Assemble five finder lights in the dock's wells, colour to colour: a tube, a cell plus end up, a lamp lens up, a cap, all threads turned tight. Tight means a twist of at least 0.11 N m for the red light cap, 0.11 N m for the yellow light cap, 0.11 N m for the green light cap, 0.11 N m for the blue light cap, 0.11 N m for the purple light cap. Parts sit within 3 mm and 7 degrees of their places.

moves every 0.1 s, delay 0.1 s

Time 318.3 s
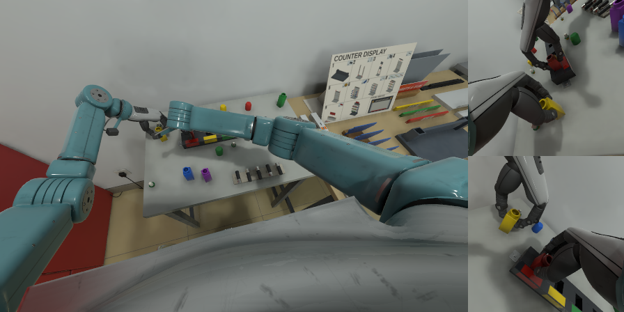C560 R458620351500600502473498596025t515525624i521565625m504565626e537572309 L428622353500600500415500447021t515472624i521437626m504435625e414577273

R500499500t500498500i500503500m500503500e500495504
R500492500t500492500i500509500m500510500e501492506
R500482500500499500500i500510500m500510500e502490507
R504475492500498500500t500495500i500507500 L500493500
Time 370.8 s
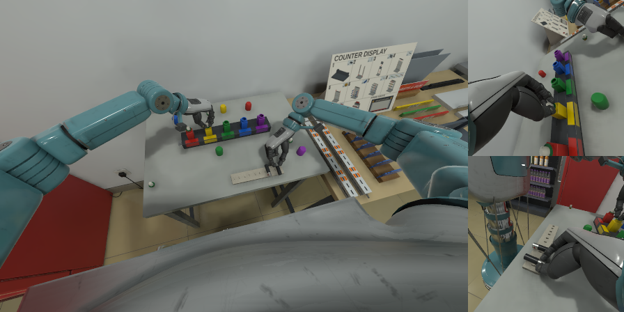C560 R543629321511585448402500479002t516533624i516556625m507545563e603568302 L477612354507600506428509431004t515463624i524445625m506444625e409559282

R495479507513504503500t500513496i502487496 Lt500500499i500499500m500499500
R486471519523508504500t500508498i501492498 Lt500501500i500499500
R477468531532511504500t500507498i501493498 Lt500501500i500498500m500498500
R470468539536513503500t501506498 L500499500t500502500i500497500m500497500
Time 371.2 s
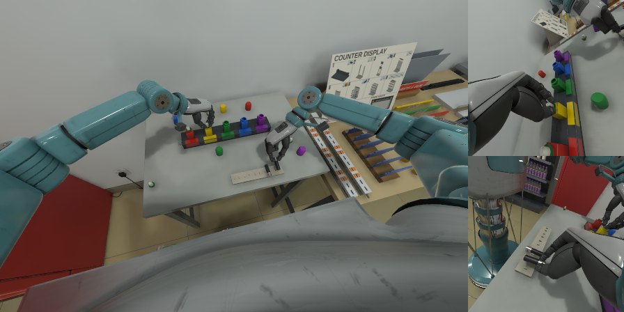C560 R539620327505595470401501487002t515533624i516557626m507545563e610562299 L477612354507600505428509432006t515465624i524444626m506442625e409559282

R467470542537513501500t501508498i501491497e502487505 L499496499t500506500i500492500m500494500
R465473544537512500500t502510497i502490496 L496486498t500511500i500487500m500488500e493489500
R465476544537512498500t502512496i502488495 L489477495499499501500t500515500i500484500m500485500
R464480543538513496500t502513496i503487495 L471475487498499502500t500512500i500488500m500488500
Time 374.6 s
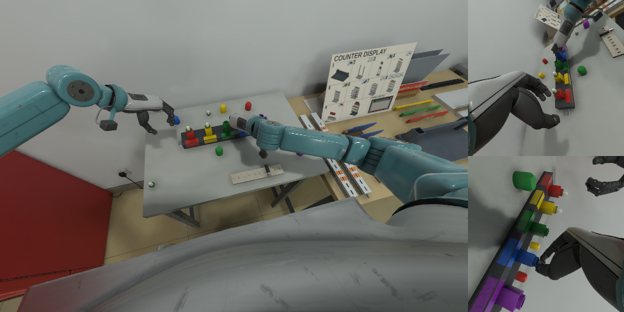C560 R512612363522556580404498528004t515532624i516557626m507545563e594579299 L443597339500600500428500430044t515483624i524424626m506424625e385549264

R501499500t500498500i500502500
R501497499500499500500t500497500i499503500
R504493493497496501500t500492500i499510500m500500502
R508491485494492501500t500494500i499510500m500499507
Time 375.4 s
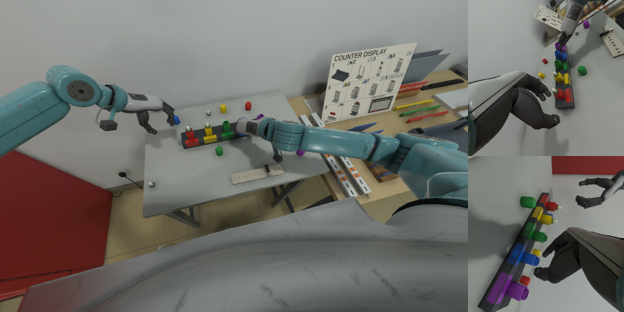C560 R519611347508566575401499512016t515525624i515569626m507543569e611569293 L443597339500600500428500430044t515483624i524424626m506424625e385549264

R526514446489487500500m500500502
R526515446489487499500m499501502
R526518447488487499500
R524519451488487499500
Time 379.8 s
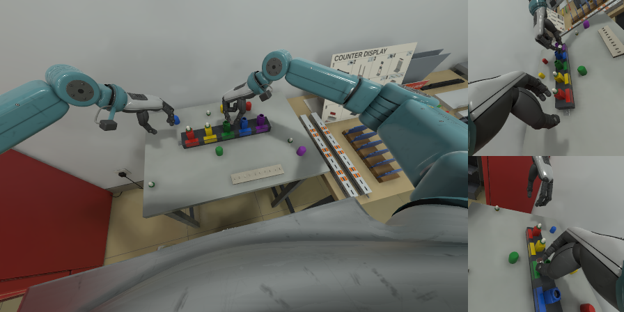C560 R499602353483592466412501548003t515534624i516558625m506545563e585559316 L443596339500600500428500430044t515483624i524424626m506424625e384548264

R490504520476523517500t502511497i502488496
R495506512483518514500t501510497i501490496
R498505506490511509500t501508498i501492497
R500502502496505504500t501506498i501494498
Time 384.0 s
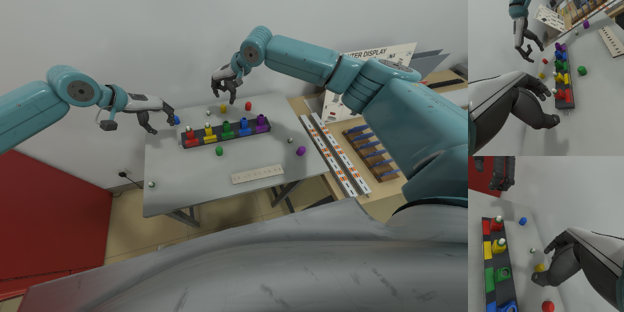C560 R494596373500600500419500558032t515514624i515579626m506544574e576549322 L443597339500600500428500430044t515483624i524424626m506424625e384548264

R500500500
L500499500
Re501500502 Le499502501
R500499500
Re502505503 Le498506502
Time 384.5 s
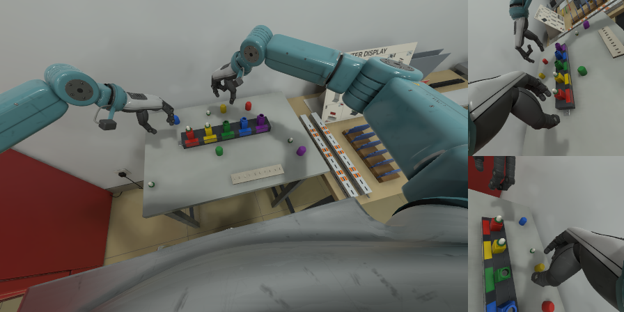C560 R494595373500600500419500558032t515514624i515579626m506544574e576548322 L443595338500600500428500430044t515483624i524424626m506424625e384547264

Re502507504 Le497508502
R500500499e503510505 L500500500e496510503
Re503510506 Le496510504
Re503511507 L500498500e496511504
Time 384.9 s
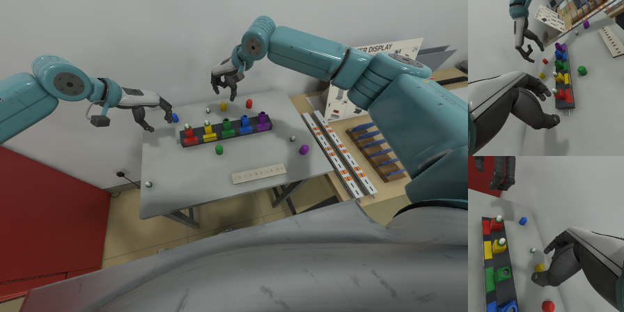C560 R495588370500600500419500558032t515514624i515579626m506544574e578544322 L444588336500600500428500430044t515483624i524424626m506424625e383544263

Re502512507 Le495512504
Re502512507 Le496513505
Re502512507 Le496513505
Re501512507 L500500500e496513505
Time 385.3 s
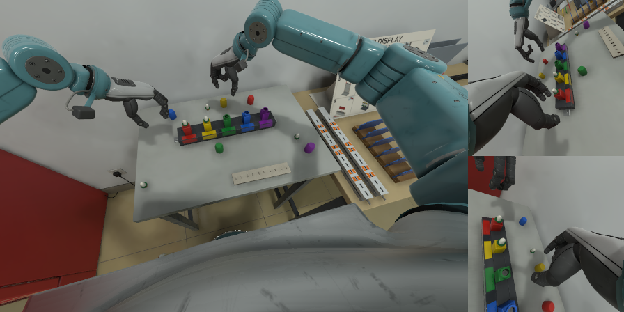C560 R495580367500600500419500558032t515514624i515579626m506544574e580542322 L445580333500600500428500430044t515483624i524424626m506424625e382542261

Re501512507 Le496512506
Re501512508 Le496513506
R500500500e501512508 Le496514507
Re500512507 L500500500e497513507
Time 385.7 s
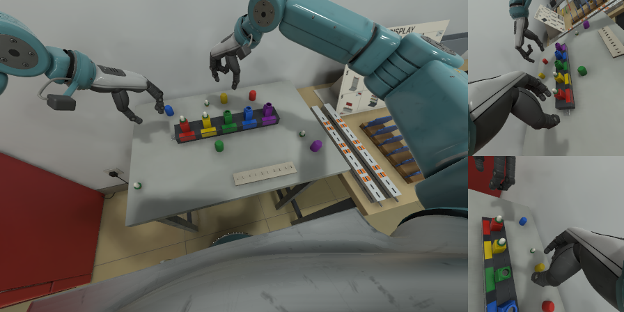C560 R496571363500600500419500559032t515514624i515579626m506544574e581538321 L446571329500600500428500430044t515483624i524424626m506424625e382538260

R500500500e499510506 Le498510506
R500500500e499508505 L500500500e498508504
R500501500e499506504 L500501500e499506504
Re499504503 Le499504503
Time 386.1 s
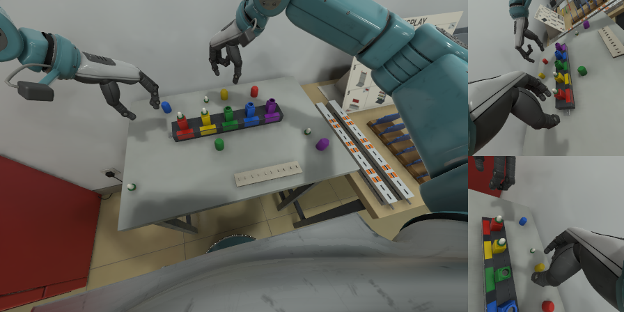C560 R497565360500600500419500558032t515514624i515579626m506544574e582536320 L447565326500600500428500430044t515483624i524424626m506424625e382536259

L500501500
hold
hold
hold
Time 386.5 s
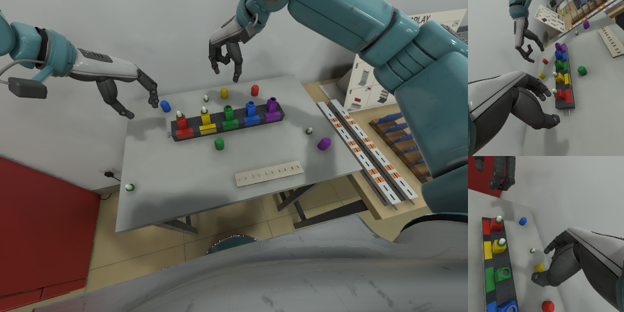C560 R497564360500600500419500558032t515514624i515579626m506544574e582535320 L447564325500600500428500430044t515483624i524424626m506424625e381535259

hold
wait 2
Rt500496501i501505501m500500506
Rt500488501i503514501m499503523
Rt500480500i505521499m499525543
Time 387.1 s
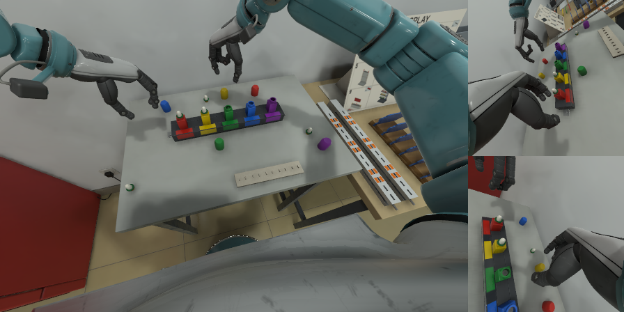C560 R497564360500600500419500558040t515509625i516586627m506543583e582535320 L447564326500600500428500430044t515483624i524424626m506424625e382535259

Rt500479498i506519498m500551543
Rt500485498i506512498m501557525
Rm501535506
Rm501517499
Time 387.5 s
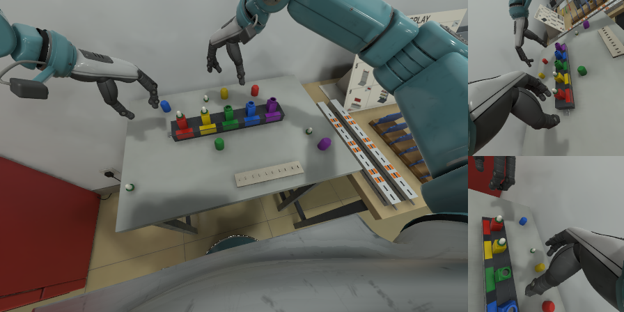C560 R497564360500600500419500558096t515489623i523605624m506597626e582535320 L447564326500600500428500430044t515483624i524424626m506424625e382535259

hold
R500501501500499500500t500503501i500497501m500496500 L499501499500503500500t500497500i500504500m500503500
R499505505500496500500t500508501i500491501m500488500 L498503495501515500500t500495500i500506500m500504500
R498510510500494500500t500513501i500489501m500488500 L495507489501527499500m500504500
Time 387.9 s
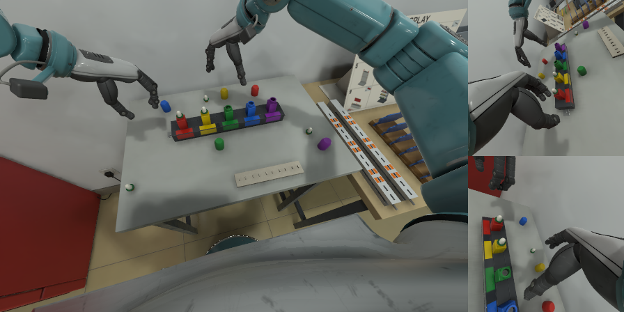C560 R497565360500600500417500556094t515491624i524601626m506599625e582536320 L446565325500600500423501437038t515480624i524428626m506426625e381536259

R497515517500492500500t500513500i500489500m500488500 L491512480500538499500t500496500i500504500m500504500
R496519521500491500500t500511500i500490500m500488500 L488516473500544498500t500496500m500504500
R496523524500491500500t500512500i500489500m500488500 L487519469500547498500t500498500i500502500m500501500
R495525525500490500500t500512500i500489500m500494500 L486521467500547498500t500493499i499505499m500503499
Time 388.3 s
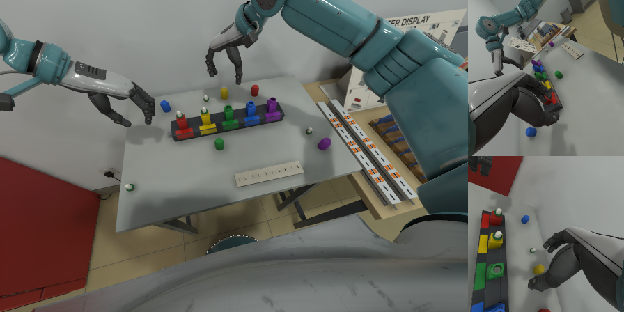C560 R496571367500600500412500547066t515505624i524588626m506585625e577539321 L443570316503600500402503483030t515476624i524431626m506430625e381542257

R495526525500490500500t500505500i500491500m500495500 L486522466500547498500t500499500i500501500m500501500
R496525524501491500500t500503500i500496500 L486522466499547498500t500493498i499503499m500503499e504509504
R496524521501492500500m500499500 L486523466498548498500t500502501i500498501m500500501e506507507
R497521517501493500500t501507499i500497499m500497499 L486523467498547499500e506506507
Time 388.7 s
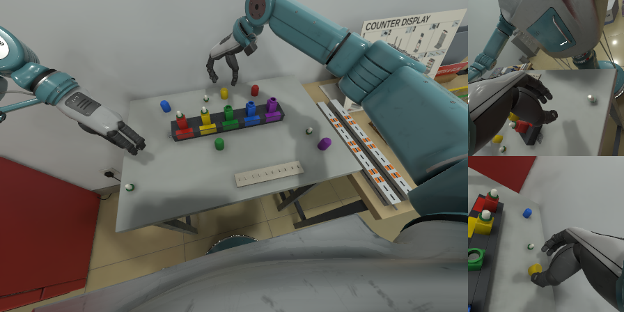C560 R494582377500600500406500535050t515514624i524579626m506579625e566543322 L437579302506600498413506548023t515471623i523434625m506432624e383546258

R498517510500494500500t501500500i500499500m500499500 L487524469498547500500i500498500e505497508
R499512505500496500500t501506500i500496500m500496500 L490523473498545500500t500501500e504487510
R500506502t500499500i500501500m500500501 L493518482498537500500e505484512
R500502501m500501500 L496513489498526500500e505487511
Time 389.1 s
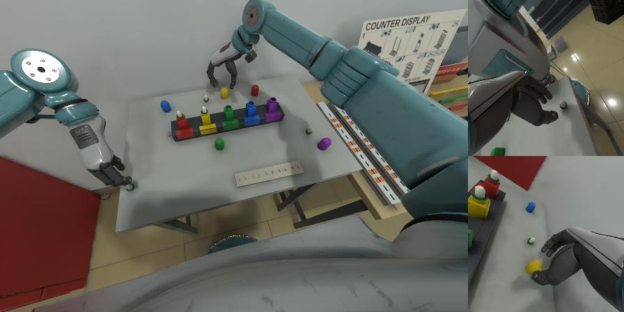C560 R493588381500600499404500528043t516518624i524576626m506576625e561544322 L432588290504600492460509591028t515475625i523432625m506431625e384543262

L498507496499514500500e503492507
L499502499
hold
hold
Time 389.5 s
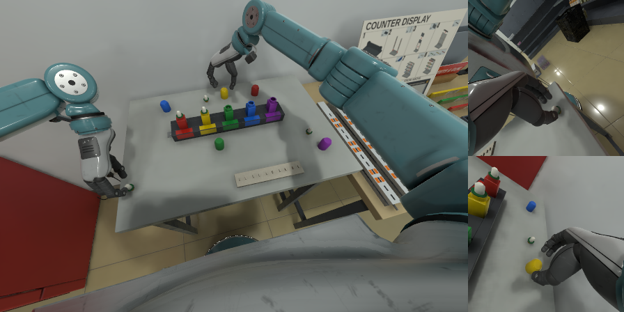C560 R493588381500600500404500528047t515516624i524578625m506578625e561544322 L431590288502599490477510597028t515474624i523432625m506431625e385541263

R501502500 L500501500t500499500m500501500
R502510500t500505500i500495500m500495500 L501507500500499500500t500495500i500504500m500505500e501498501
R502517500501499500500 L503512500e502497502
R502518500i500495500m500495500 L502513500t500495500i500504500m500505500e502499503
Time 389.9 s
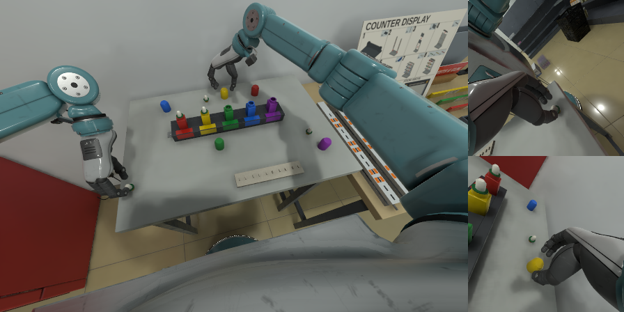C560 R494592381500600500404500527040t516519624i524574625m506574625e561546321 L432593288502599490476510597021t515471624i523435625m506435625e385540264

R501516499500500500500t500504500i500495500m500495500 L501511500t500496500i500504500m500505500
R500509500i500495500m500495500 Lt500496500i500504500m500505500
Rt500503500i500495500m500495500 L500502500t500496500i500504500m500505500
Rt499503500i500495500m500495500 Lt500496500i500504500m500504500
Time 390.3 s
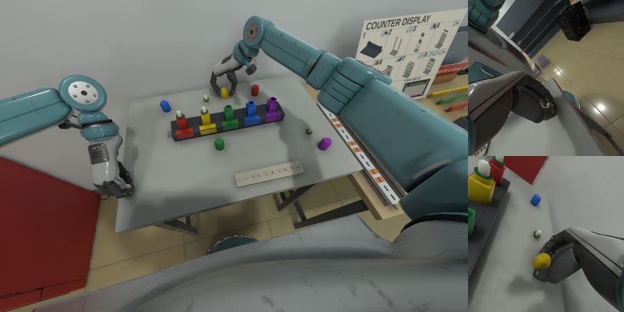C560 R494596381500600500404500527030t516523624i524568625m506568625e561548321 L432596288502599490476510597011t515466624i523440625m506441626e386541264

Rt499504500i500495500m500495500 Lt500499500i501500500m500501500
Rt500504500i500495500m500495500 Lt500495498i500502499m500503498
Rt500499500i500499500m501500500 Lt501489496i499505498m500506497
Rt501506499i500498499m500498499 Lt500492497i499504499m500504498
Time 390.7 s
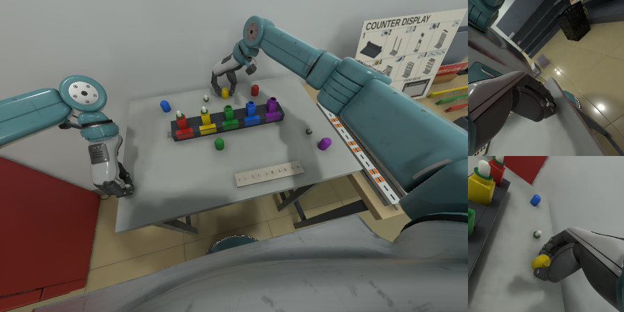C560 R494596381500600500404500527026t515524624i524564626m507565625e561548321 L432596288502600490476510597004t516462623i524442625m506444625e386541264

Rt501513497i499496498m500496498 Lt500492497i499504499m500504498
Rt502517496i499493498m499493497 Lt500492498
hold
Rt501515496i499492498m500492497
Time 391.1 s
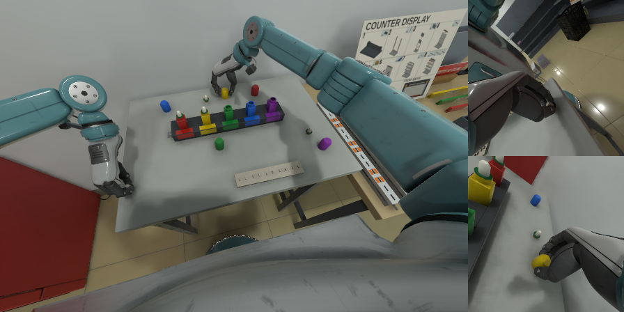C560 R494596381500600500404500527023t515527624i524564625m506565625e561548321 L432596288502599490476510597004t516462624i523442625m506444624e386541264

R500495499500498500500 Lm500504498
R499485497500493500500
R496474490500485500500
R491467478500475500500
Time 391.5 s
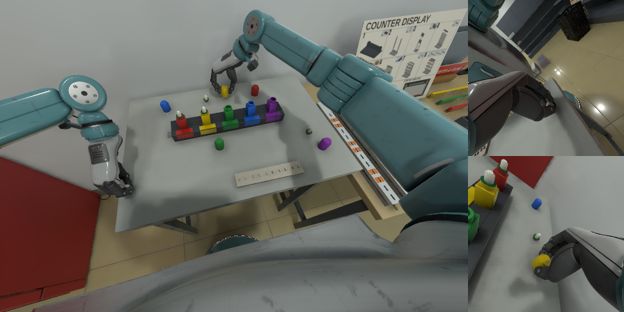C560 R493590379500600500401500517022t515527624i524564625m507565625e560546321 L432596288502599490476510597004t516462624i523442625m507444624e386541264

R488466466500468500500
R485468458500464500500
R484472453499461500500e483485500
R483476451499460499500e479485499
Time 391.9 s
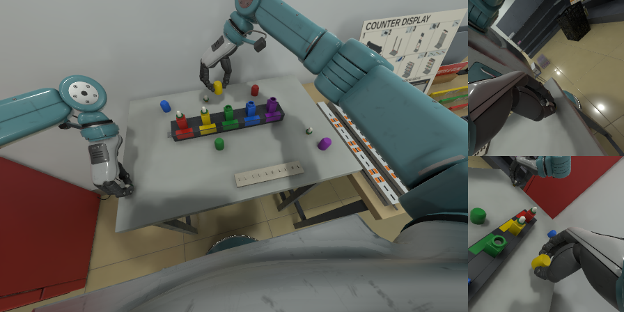C560 R487577363500600501406500467022t515527624i524564625m507565625e555540322 L432596288502599490476510597004t516462624i523442625m507444624e386541264

R483481452499460499500
R484487454499460500500
R487493463499465500500
R491499476499473500500
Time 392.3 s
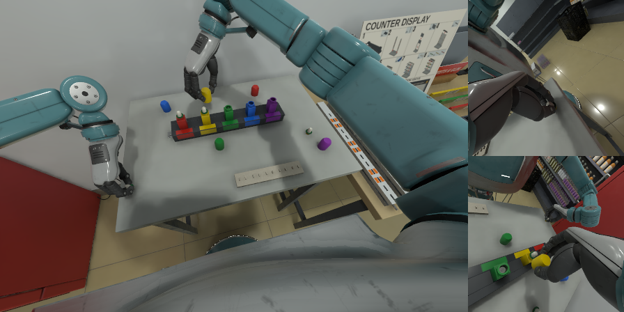C560 R481571344500600500441500419022t515527624i524564625m507565625e545537321 L432596288502599490476510597004t516462624i523442625m507444624e386541264

R495503488499483500500
R498503495500492500500
R500501499500498499500
hold
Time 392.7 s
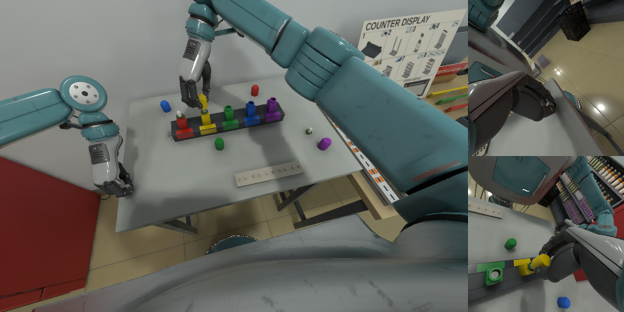C560 R480572342500600500450500413022t515527624i524564625m507565625e540536319 L432596288502600490476510597004t516462624i523442625m507444624e386541264

hold
R501503500t502518495i498491498m499491497
R502506500t503522493i498489497m499489496
R501509501501500500500
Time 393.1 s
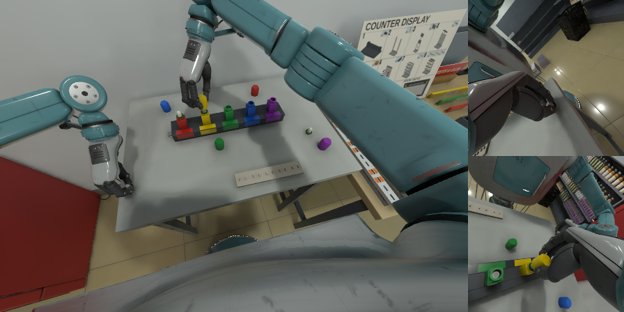C560 R480573342500600500450500413022t515527624i524564625m506564625e540537320 L432596288502600490476510597004t516462624i523442625m507444624e386541264

R500509501t503523493i498488496m500488496
R500508500
R500507500
R500507500
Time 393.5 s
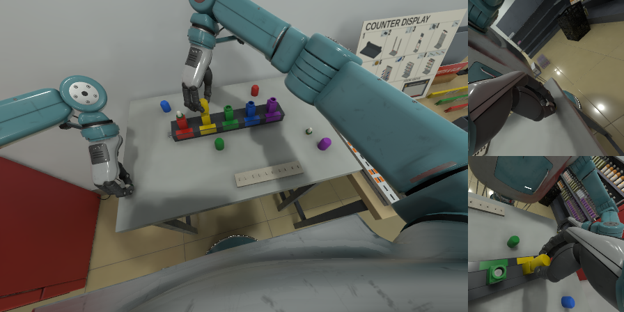C560 R480577342500600501450501413022t515527624i524563625m507564625e541539319 L432596288502600490476510597004t516462624i523442625m507444624e386541264

R500506500
R500506500
hold
R500506500
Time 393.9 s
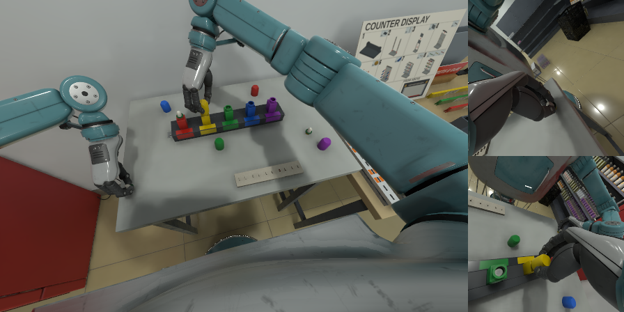C560 R480577342500600501450501413022t516526624i524563625m506563625e541539320 L432596288502600490476510597004t516462624i523442625m507444624e386541264

R500506500500504499500
R500506501500522499500e529511505
R500506501500542499500e550517508
R502506501500552500500
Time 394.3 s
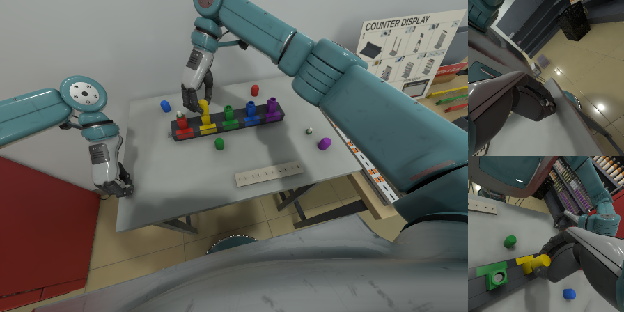C560 R480577342501600501427501432022t515526624i524563625m507563625e551542321 L432596288502600490476510597004t516462624i523442625m507444624e386541264

R501506501500554500500 Li499505498m499504499
R500506501500555500500
R500504500500555500500
R501502500500555501500 Lt500491497
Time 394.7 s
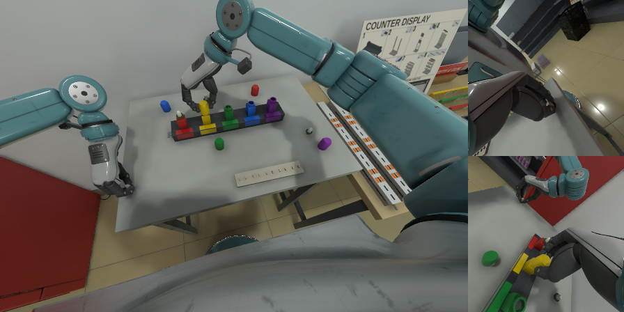C560 R480578342502600500400502503022t515526624i524563625m507563625e569546321 L432596288503599490476510597004t515462624i523443624m506444625e386541264

R501502500500554501500
R501502500500554501500
R501502501500555500500
R501502501500555500500e472496502
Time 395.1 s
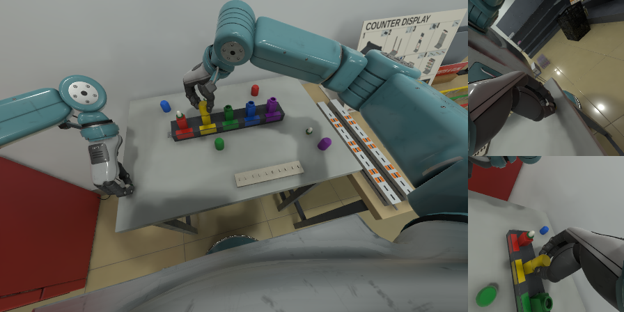C560 R480578342501600499430501572022t515526624i524563625m507563625e569545321 L432596288502600490476510597004t515462624i523443624m506444625e386541264

R500501500501555500500
R501501500501555499500e457495500
R501501500500551499500e458485499
R501501500501533499500
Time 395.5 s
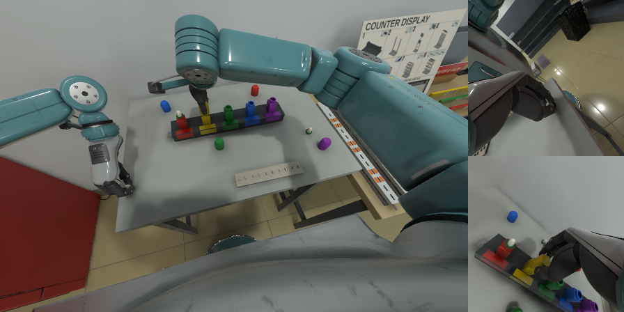C560 R480578342500600499506501600022t515526624i524563625m507563625e553542322 L432596288502599490476510597004t515462624i523443624m506444625e386541264

R501501500501514500500e488492499
R501501500500503500500
hold
R500501500
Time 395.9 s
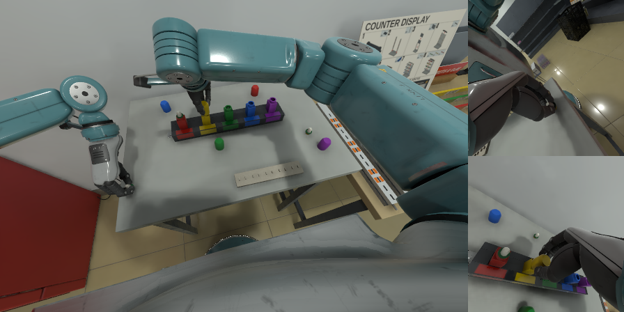C560 R480578343500600499512501599022t515526624i524563625m507563625e550540321 L432596288502599490476510597004t515462624i523443624m506444625e386541264

Rt501512497i499495499m500494498
R500501500500501500500t501500500i500499500m500499500e499495501
Rt500499500i500501500m500501500e499494501 L500499500
Rt500499500i500502500m500502500 L500498500
Rt500499500i500502500m500502500 L503494502499497501500
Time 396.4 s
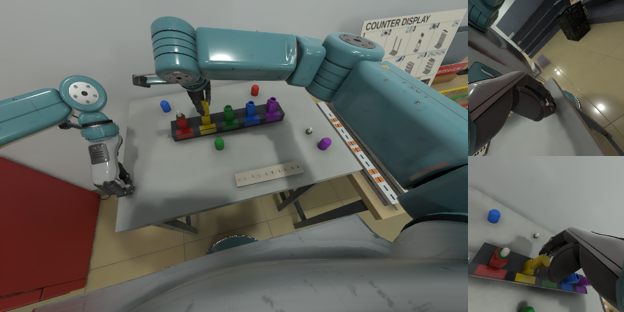C560 R480578342500600499513500599026t515524624i524565625m507565626e550538322 L432596288502600490476510597004t515462624i523443624m506444625e386541264

R500499500t500498500i500503500m500503500 L507489505499489501500
R500492500500499500500t500492500i500509500m500509500 L517484513500479501500
R500481500500496500500t500492500i500510500m500510500 L530481523499471502500
R508479499501485500500t500495500i500508500 L541481531499468502500e514492518
